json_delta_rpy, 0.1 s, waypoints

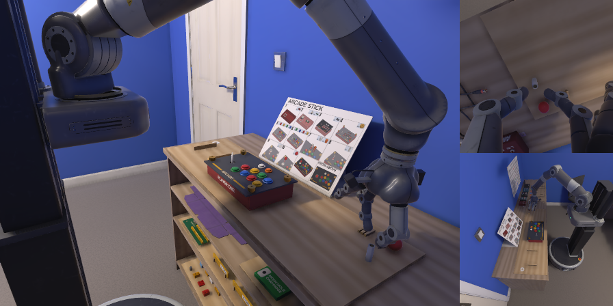R 543 -429 94, 3 7 -100, 45 89 7, 28, tips 0 -27 176, 30 125 157, 0 25 178, -30 124 157. Base. Camera -5 -688 477, 49 79 -36, 85 -53 1

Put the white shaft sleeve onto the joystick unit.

{"arm": {"position": {"x": 0.7, "y": 0.0, "z": -25.5}, "rotation": {"roll": -0.2, "pitch": -0.1, "yaw": -0.4}, "thumb": {"thumb_x": 0.0, "thumb_y": -0.7, "thumb_z": 0.5}, "index": {"index_x": 0.0, "index_y": 0.6, "index_z": 0.4}, "middle": {"middle_x": 0.0, "middle_y": 0.2, "middle_z": -0.1}, "ring": {"ring_x": 0.0, "ring_y": 0.1, "ring_z": -0.1}}, "base": {"forward": 0.1, "left": 0.0, "turn_left": 0.0}}
